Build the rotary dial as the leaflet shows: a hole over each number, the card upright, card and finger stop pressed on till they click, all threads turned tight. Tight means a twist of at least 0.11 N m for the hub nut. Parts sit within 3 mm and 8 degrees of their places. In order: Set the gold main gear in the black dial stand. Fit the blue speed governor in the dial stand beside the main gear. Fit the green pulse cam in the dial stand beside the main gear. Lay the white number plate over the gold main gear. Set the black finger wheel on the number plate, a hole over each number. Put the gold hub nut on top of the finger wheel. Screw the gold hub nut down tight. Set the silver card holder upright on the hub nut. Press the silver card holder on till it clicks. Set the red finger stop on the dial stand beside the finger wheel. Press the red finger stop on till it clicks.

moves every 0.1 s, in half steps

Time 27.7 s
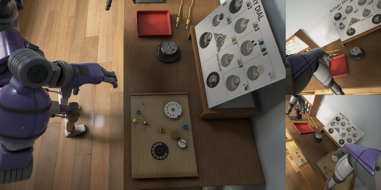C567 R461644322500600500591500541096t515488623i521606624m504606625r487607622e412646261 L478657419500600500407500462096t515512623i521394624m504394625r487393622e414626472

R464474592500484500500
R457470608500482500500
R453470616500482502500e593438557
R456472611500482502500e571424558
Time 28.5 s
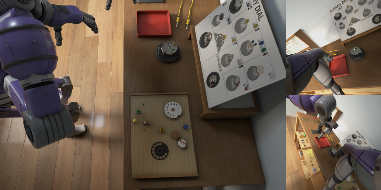C567 R445633361500600500580500560096t515488623i521606624m504606625r487607622e441623282 L478657420500600500407500462096t515512623i521394624m504394625r487393622e415626472

R496496509
hold
hold
B500500499
B502498493
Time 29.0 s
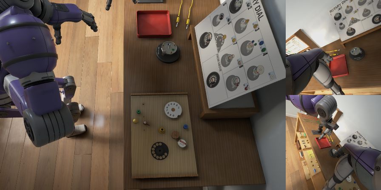C567 R445633362500600500580500560096t515488623i521606624m504606625r487607622e442622283 L478657419500600500407500462096t515512623i521394624m504394625r487393622e415626472

B506495482
B511492469
B514488458
B517485448
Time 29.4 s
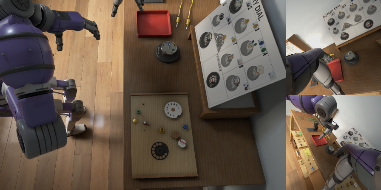C567 R448633352500600500585500552096t515488623i521606624m504606625r487607622e439622274 L487657407500600500404500471096t515512623i521394624m504394625r487393622e428626465

B519483439
B521481431
B523480428
B524479425
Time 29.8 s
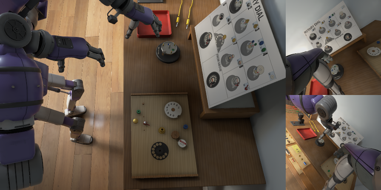C567 R453633329500600500594500534096t515488623i521606624m504606625r487607622e428622255 L502657375500600500400500491096t515512623i521394624m504394625r487393622e456626444

B523478425
B523478426
B522480429
B520482436
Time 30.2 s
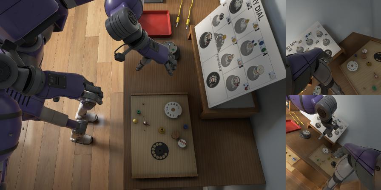C567 R454633306500600500599500515096t515488623i521606624m504606625r487607622e412622236 L510657341500600500401500511096t515512623i521394624m504394625r487393622e482626414

B518484442
B515487453
B512490462
B509493474
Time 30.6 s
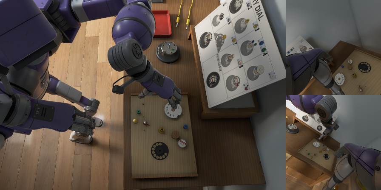C567 R450633285500600500600500497096t515488623i521606624m504606625r487607622e399622226 L512657310500600500404500528096t515512623i521394624m504394625r487393622e495626391

B505497487
hold
hold
hold
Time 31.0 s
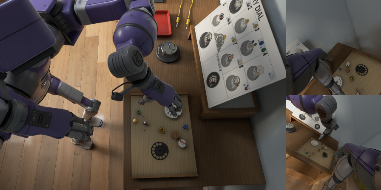C567 R449633283500600500600500495096t515488623i521606624m504606625r487607622e397622225 L512657307500600500405500530096t515512623i521394624m504394625r487393622e497626388

hold
hold
hold
hold
Lm500501500
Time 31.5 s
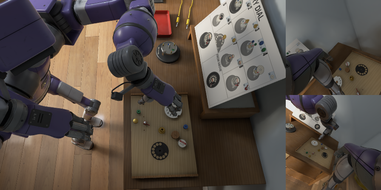C567 R449633283500600500600500495096t515488623i521606624m504606625r487607622e397622225 L512657307500600500405500530096t515512623i521394624m504394625r487393622e497626388

Li498500500m500515500r500508501
Li496500500m500547485r500538496
Li495500500m501555465r502563471
Lm502543453r502555450
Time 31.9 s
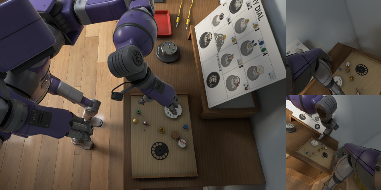C567 R449633283500600500600500495096t515488623i521606624m504606625r487607622e397622225 L512657306500600500405500530077t515512623i517395624m505446602r488446607e497626388

Li498500500m502519463r503529453
Lr501505472
hold
Lr500499495
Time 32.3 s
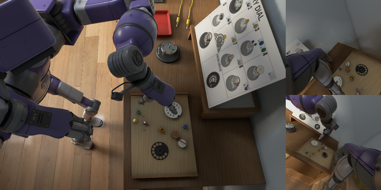C567 R449633283500600500600500495096t515488623i521606624m504606625r487607622e397622225 L512657306500600500405500530071t515512623i516395624m506457575r490460568e497626388

L501512498500496500500t500495501i500505501
L507534496500488500500t500489501i500511501
L513562493500480500500t500488501i500511501
L518584490500472500500t500487500i500512500
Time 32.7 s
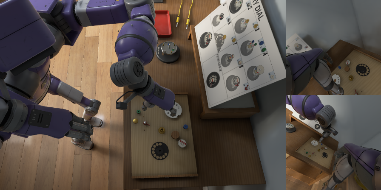C567 R449633283500600500600500495096t515488623i521606624m504606625r487607622e397622225 L514667305500600500402500519055t515501624i516406625m506457574r490459566e498630385

L522598487500466500500t500488500i500513500e507540468
L523606484500464500500t500487500i500513500
L522604487500466500500t500486500i500513500
L520598489500468498500t500488500i500511500
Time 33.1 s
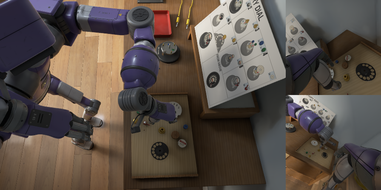C567 R449633283500600500600500495096t515488623i521606624m504606625r487607622e397622225 L518687303499600500400499496034t515488624i516420625m506457574r490459566e498641377

L517576492500474498500i500505500
L511556493500482500500t500498500i500503500
L505532495500490500500t500498500e496512484
L501512498t500499500i500503500
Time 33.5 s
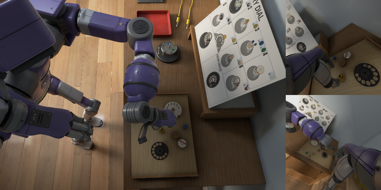C567 R449633283500600500600500495096t515488623i521606624m504606625r487607622e397622225 L521700301500600500402500481024t515481624i516426625m506457574r490459566e498648372

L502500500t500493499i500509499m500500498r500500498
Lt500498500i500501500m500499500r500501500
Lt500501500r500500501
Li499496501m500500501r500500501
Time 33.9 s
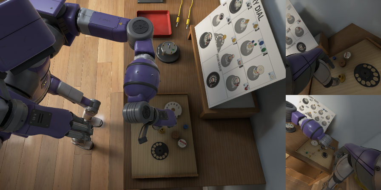C567 R449633283500600500600500495096t515488623i521606624m504606625r487607622e397622225 L521700301500600500402500481019t515477624i516429625m506456574r490460566e498648372

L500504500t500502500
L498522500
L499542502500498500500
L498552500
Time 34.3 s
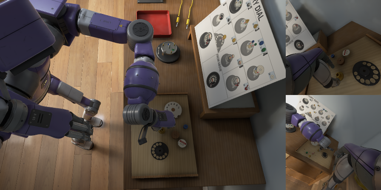C567 R449633283500600500600500495096t515488623i521606624m504606625r487607622e397622225 L521707301500600500402500480022t515479624i515427626m506457574r490460566e497650372

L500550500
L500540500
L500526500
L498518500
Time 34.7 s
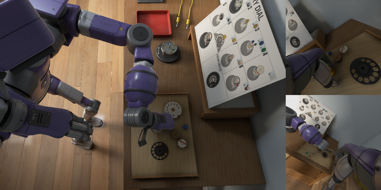C567 R449633284500600500600500495096t515488623i521606624m504606625r487607622e397622225 L521712301501600500402501480022t515479624i514427625m506457574r490460566e497655371

hold
hold
L498492500i501499500e502486501
L498468500
